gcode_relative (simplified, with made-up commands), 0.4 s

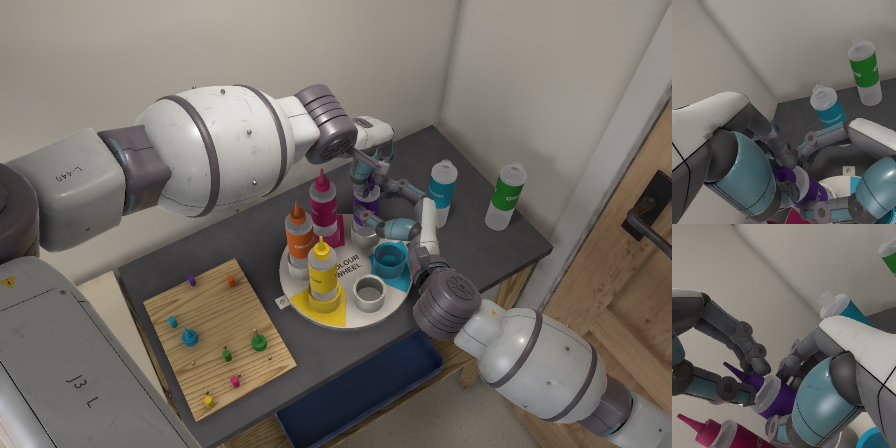R 754 43 936, 73 66 -20, 67 -74 -1, 38, tips 22 29 153, 33 87 155, 9 87 154. L 762 52 989, -1 0 -100, -77 64 1, 16, tips 23 -40 153, 33 -74 154, 9 -77 155. Base. Camera 129 215 1757, 58 -10 -81, -18 -98 -1

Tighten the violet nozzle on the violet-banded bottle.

T1 G91 G1 X0.0 Y0.0 Z0.0 A0.0 B0.0 C0.0 S23.3
T2 G91 G1 X0.1 Y1.5 Z-0.1 A0.3 B-0.2 C-21.9 S0.4
T2 M100 (thumb) -0.3 -2.6 -2.0
T2 M100 (index) -0.2 0.9 -0.3
T2 M100 (middle) 0.0 1.0 -0.9
